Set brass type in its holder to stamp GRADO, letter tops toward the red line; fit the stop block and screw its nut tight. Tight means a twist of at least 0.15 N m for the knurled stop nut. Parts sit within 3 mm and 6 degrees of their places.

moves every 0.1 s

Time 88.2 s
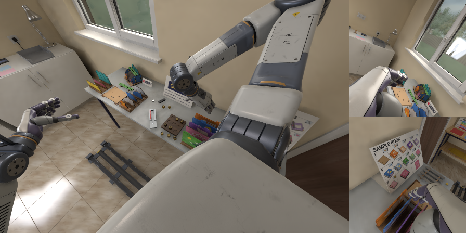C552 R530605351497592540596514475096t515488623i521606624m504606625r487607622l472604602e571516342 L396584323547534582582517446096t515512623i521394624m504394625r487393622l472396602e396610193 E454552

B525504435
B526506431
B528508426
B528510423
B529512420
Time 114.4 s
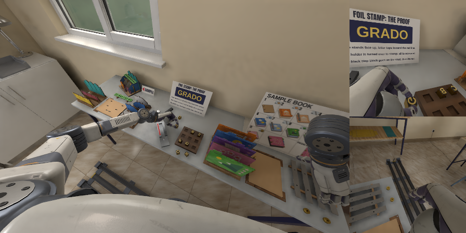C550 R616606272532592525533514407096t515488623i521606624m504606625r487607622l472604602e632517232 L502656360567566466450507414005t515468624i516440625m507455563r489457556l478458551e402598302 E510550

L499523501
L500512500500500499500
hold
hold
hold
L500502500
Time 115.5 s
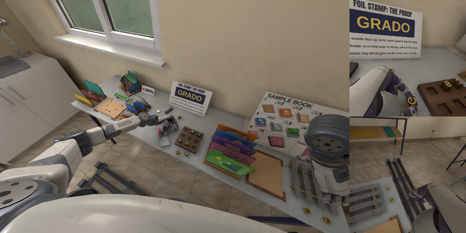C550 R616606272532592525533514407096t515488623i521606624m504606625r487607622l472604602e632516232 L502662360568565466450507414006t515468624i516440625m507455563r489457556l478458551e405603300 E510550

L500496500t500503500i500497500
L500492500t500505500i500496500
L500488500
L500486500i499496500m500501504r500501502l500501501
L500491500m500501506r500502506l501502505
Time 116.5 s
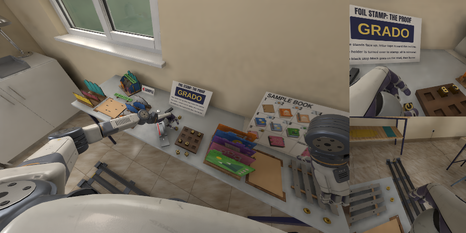C550 R616606272532592525533514407096t515488623i521606624m504606625r487607622l472604602e632516232 L502656360568566466450507414015t515474624i515432625m506457570r491461564l479461558e402600301 E510550

L501486500502500504500m500500502r500500502l500500501
L502488499504500509500m500500502
L502493499506499513500m500500502
L502496500507499513500m500500502r499499501
L501498499506500512500m500500502e506464520
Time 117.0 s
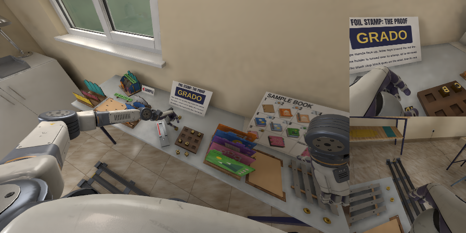C550 R616606272532592525533514407096t515488623i521606624m504606625r487607622l472604602e632516232 L502652360556579473450506414015t515474624i515431625m506457573r490460566l479461559e400582311 E510550

L502499498505500512500
L502499498506499513500
L502498499507499514500
L502499500508499515500
L503499500508499516500
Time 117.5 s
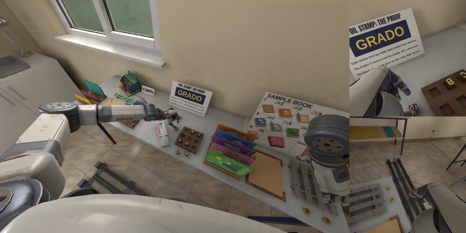C550 R616606272532592525533514407096t515488623i521606624m504606625r487607622l472604602e632516232 L503652359534593485449504414015t515474624i515431625m506457574r490460566l479461559e403579314 E510550

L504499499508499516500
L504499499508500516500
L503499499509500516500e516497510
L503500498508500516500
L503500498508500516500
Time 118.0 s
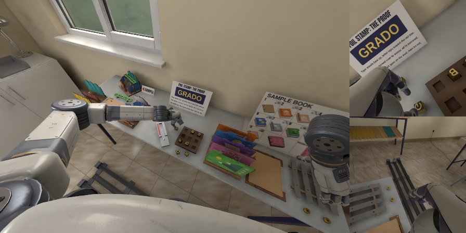C550 R616606272532592525533514407096t515488623i521606624m504606625r487607622l472604602e632516232 L503652359506600500449503414015t515474624i515431625m506457574r490460566l479461559e410579318 E510550

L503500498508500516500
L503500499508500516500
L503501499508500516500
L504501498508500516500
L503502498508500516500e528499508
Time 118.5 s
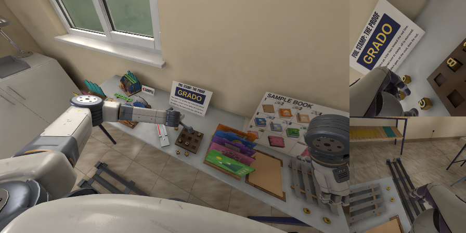C550 R616606272532592525533514407096t515488623i521606624m504606625r487607622l472604602e632516232 L503652359476596515449501414015t515474624i515431625m506457574r490460566l479461559e423579322 E510550

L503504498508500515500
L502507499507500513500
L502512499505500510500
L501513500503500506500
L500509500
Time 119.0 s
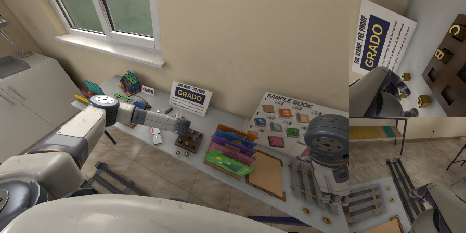C550 R616606272532592525533514407096t515488623i521606624m504606625r487607622l472604602e632516232 L504656359457587525449500414015t515474624i515431625m506457574r490460566l479461559e434582324 E510550

hold
hold
L500501499
L500505500
L500510500
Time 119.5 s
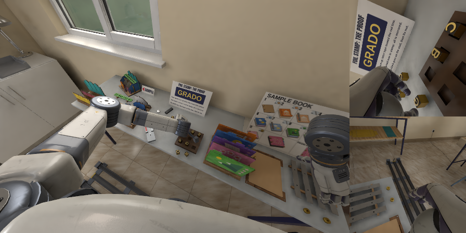C550 R616606272532592525533514407096t515488623i521606624m504606625r487607622l472604602e632516232 L504658359457586526449500414015t515474624i515431625m506457574r490460566l479461559e435583323 E510550

L500511500e503503499
L500510500e503501500
L500506500e501501500
hold
hold
L500500500t500497500i500505500
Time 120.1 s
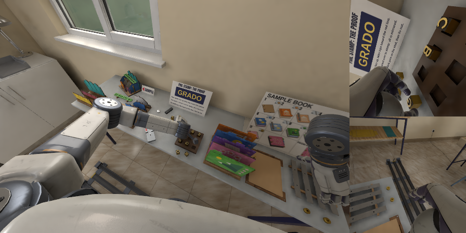C550 R616606272532592525533514407096t515488623i521606624m504606625r487607622l472604602e632516232 L504662359457586526448500414015t515474624i515431625m506457574r490460566l479461559e436584323 E510550

L500501500
Lt500497501i500505500
Lt500497501i500505500
Lt500497500
Lt500498499
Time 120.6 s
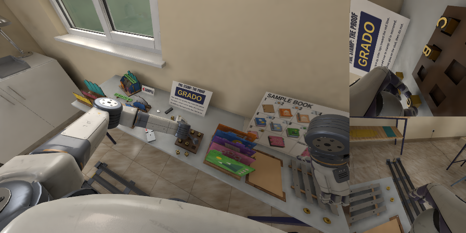C550 R616606272532592525533514407096t515488623i521606624m504606625r487607622l472604602e632516232 L504662359457586526449500414008t515470625i515438626m506457574r490460566l479461559e436584323 E510550

Lt500493498i501507498m500500499r500500499l500500499
Lt501487497i502512496m500500497r500500497l500500497
Lt501484495i502515494l501500497
Lm500500497r500500497
L500492500500501500500t501485495i502515495m500500497r500500497l501499498
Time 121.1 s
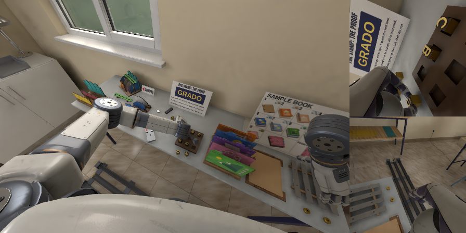C550 R616606272532592525533514407096t515488623i521606624m504606625r487607622l472604602e632516232 L504662359457586526449500414005t515468624i516440625m506457571r490460563l479461557e436584323 E510550

L499479500500502500500m500500497l501499498
L497473500500506500500m500500497r500500497l500500498
L494477500500512500500m500500497r500499497l500500498
L492485500500517500500
L491494501500519500500m500500497r500499497l500499498e475483499
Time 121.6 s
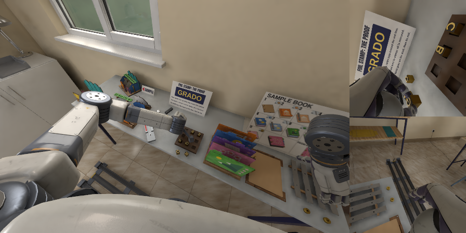C550 R616606272532592525533514407096t515488623i521606624m504606625r487607622l472604602e632516232 L502651359462586533435500424005t515468624i516440625m507456567r490459559l479460553e427577324 E510550

L491498501500519500500
L491499501499519499500
L491500500499519499500t501486496i502514495m500499498r500499499l500499499
L490500500500518500500
L491500501500519500500
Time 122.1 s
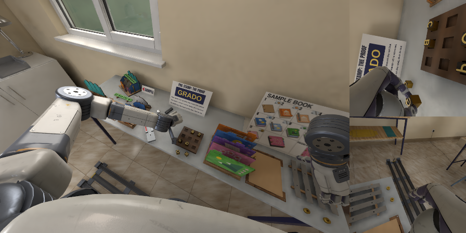C550 R616606272532592525533514407096t515488623i521606624m504606625r487607622l472604602e632516232 L498651360476587544412500452005t515468624i516440625m507456563r490458557l478458552e414570322 E510550

L491500501500519500500t501487496i502513495m500499499r500499499l500500499
L490500502500519500500e485484496
L491500501500519500500i502513496
L491500502499518499500t501486496i502514495
L490500502499518499500t502485496i503515495
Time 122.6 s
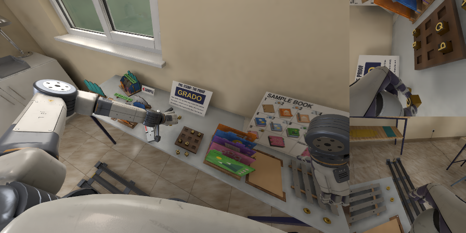C550 R616606272532592525533514407096t515488623i521606624m504606625r487607622l472604602e632516232 L493651361493587550401500486006t515468624i516440625m507455562r490458556l478458551e406562319 E510550

L490500502500519500500
L491500501500519500500t501486496i502514495
L491499502499518500500t501487496i501513495
L491499502499519500500t501489497i501512496
L492500502500519500500t501490497i502511497
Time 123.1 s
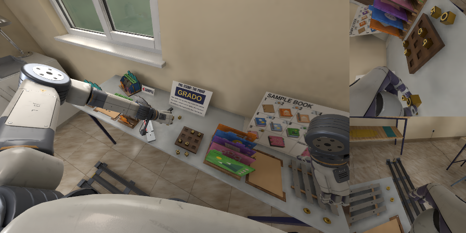C550 R616606272532592525533514407096t515488623i521606624m504606625r487607622l472604602e632516232 L489651362511587549402500522006t515468624i516440625m507455562r490458556l478458551e407551321 E510550

L491500502500519500500
L491500502500519500500e509493504
L491500503500519500500t501491498i501510497e504500502
L491501502499518500500t501492498i501508497e502504501
L491500502499519500500t501493498e501509501
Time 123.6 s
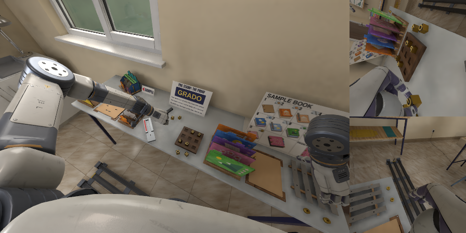C550 R616606272532592525533514407096t515488623i521606624m504606625r487607622l472604602e632516232 L484651363528586542416501555006t515468625i516440625m507455562r490458556l478458551e410549322 E510550

L492500503500519501500t501494498i501506498m500501501r500500501l501500501e499512500
L491500503500519501500t501492498i501508498m500501502e499514501
L491500503500518500500t501488497i502511497m500500501e502516500
L492500503500518500500t501485496i502515495e504517502
L492500503500519500500t501486496i502514495r499499499e505517501
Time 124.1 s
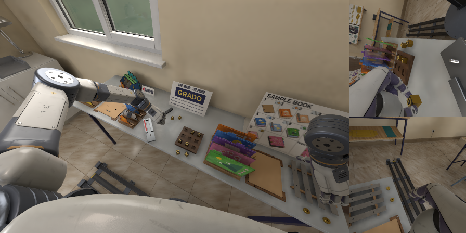C550 R616606272532592525533514407096t515488623i521606624m504606625r487607622l472604602e632516232 L480651364540586530441500581006t516468624i516440625m507455564r490458557l478458552e411557322 E510550

L492501503500519500500t501489497i502512496m500500499e508518502
L492501504500518500500t501491497i502510496l500500499e513514504
L493503503500517500500t500492497i501509497
L495507502500514500500t500492498
L497512501500509501500t501488497i502511497
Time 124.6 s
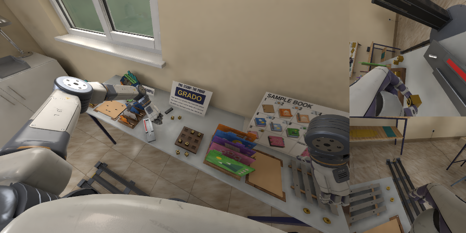C550 R616606272532592525533514407096t515488623i521606624m504606625r487607622l472604602e632516232 L476653365548586515470500595006t516469624i516440625m507455563r489457556l478458551e417564324 E510550

L498511501500505501500t501485495i502514495
Li502515495
Lt501486496
hold
hold
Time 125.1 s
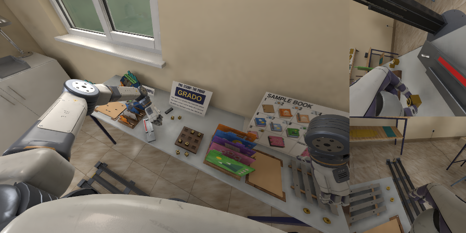C550 R616606272532592525533514407096t515488623i521606624m504606625r487607622l472604602e632516232 L476655365548587513474500597006t516468624i516440625m507455563r489457556l478458551e420567325 E510550

L486498499500499500500
L472496498499499499500t501487496i502513496
L463497497499498499500t501488496i502512496
L461500496500498499500t501489497i502511496e474503490
L467503496t501490498i502510497e479504490
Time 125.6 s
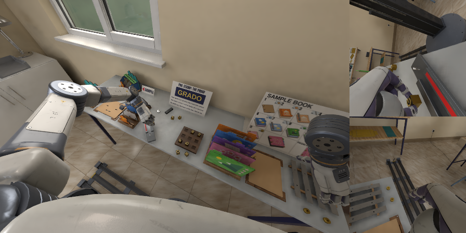C550 R616606272532592525533514407096t515488623i521606624m504606625r487607622l472604602e632516232 L462654364549586513472501596006t516468624i516440625m507455562r489457556l478458551e411566321 E510550

L476504497499499500500e487504492
L488502499t500489497i501511497
Lt500490497i501510497
Lt500492498i501508498
L500500500t500495498i501506498m500500501r500500501l500500501
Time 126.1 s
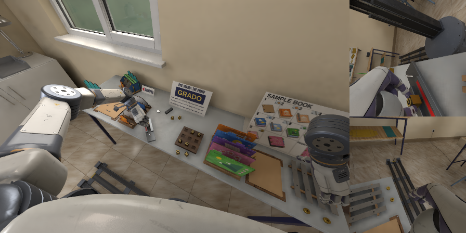C550 R616606272532592525533514407096t515488623i521606624m504606625r487607622l472604602e632516232 L455656363549586513471502596006t515468625i516439626m507455562r489457556l478458551e407567319 E510550

Lt500497499i500504499m500500503r500501502l501501502
L500501501500499500500m500501504r500502503l501501503
L500502501501498500500t501495499i501505499m500501505r500502504l501501503
L500504501501498500500t501492498i501508497m500500502r500500502
L499505501m500500499r500499499l500499500
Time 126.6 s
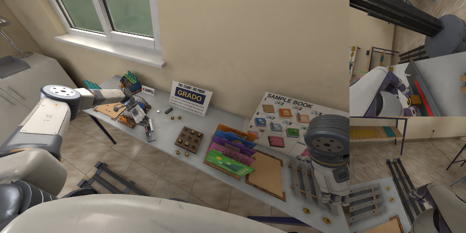C550 R616606272532592525533514407096t515488623i521606624m504606625r487607622l472604602e632516232 L455657364548586515469501595006t515469624i516440626m507456567r490459560l479460554e407568319 E510550

L500506501i501508498
L500505501t501490497i502509497l500499498
L500503501t501485496i502514496m500499498r500500498
L499502502t501487497i502513496l500500498
Li502512496m500499498r500499498
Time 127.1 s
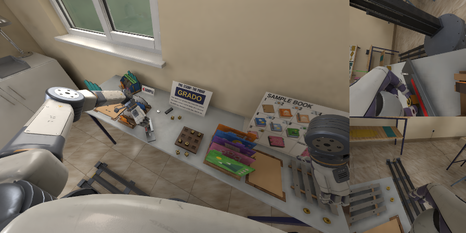C550 R616606272532592525533514407096t515488623i521606624m504606625r487607622l472604602e632516232 L455659364548586515469501595006t515468624i516440626m507455564r490458557l478459552e408570319 E510550

Lt501490497i502511496
Lt500492498i501508498
L500500500t500494498i500506498m499500500
Lt500496499i500504499m500500501r500501501l501500501
Lt500499500i500502500r500500501l500500501
